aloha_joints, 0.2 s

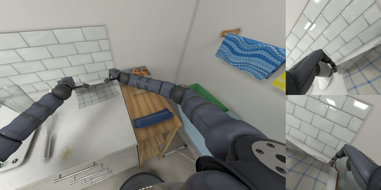R joints 68 18 -75 66 16 -31 71, 774 -10 993, 46 33 -82, 85 10 52, 0, tips 12 43 124, 17 52 126, 7 45 63, -10 43 56, -22 41 51. L joints 60 35 -63 83 7 -57 63, 752 228 1001, 49 12 -86, -86 -9 -50, 0, tips 13 -40 125, 17 -50 125, 6 -45 63, -10 -43 56, -22 -42 51. Torso joints 729. Base. Head -20 46. Camera 126 -28 1442, 66 -24 -72, -34 -94 0
[1.052, 0.608, -1.093, 1.445, 0.122, -0.987, 1.094, 0.00, 0.013, -0.040, 0.125, 0.017, -0.050, 0.125, 0.006, -0.045, 0.063, -0.010, -0.043, 0.056, -0.022, -0.042, 0.051, 1.184, 0.308, -1.306, 1.147, 0.282, -0.543, 1.235, 0.00, 0.012, 0.043, 0.124, 0.017, 0.052, 0.126, 0.007, 0.045, 0.063, -0.010, 0.043, 0.056, -0.022, 0.041, 0.051, 0.729, 0.000, 0.000, 0.000, -0.350, 0.797]

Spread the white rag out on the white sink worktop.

[1.013, 0.637, -1.109, 1.529, 0.055, -1.035, 1.167, 0.00, 0.018, -0.066, 0.114, 0.021, -0.026, 0.114, 0.006, -0.045, 0.063, -0.010, -0.043, 0.056, -0.021, -0.041, 0.051, 1.133, 0.340, -1.280, 1.218, 0.201, -0.552, 1.269, 0.00, 0.018, 0.067, 0.114, 0.021, 0.027, 0.114, 0.007, 0.045, 0.063, -0.010, 0.043, 0.056, -0.021, 0.041, 0.051, 0.729, 0.000, 0.000, 0.000, -0.350, 0.797]
